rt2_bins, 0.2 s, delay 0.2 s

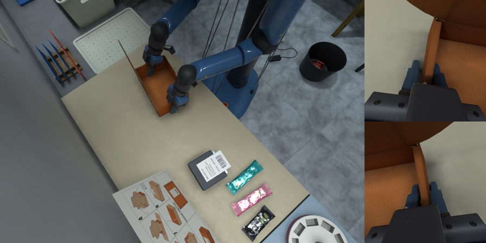R 498 -61 789, 44 -1 -90, -1 -100 0, 22. L 499 177 783, 42 1 -91, -2 -100 -3, 26. Base. Camera 595 532 1617, -12 -31 -94, -87 50 -5

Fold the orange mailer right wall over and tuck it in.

0 128 128 128 128 128 128 214 128 128 128 128 128 128 185 128 128 128
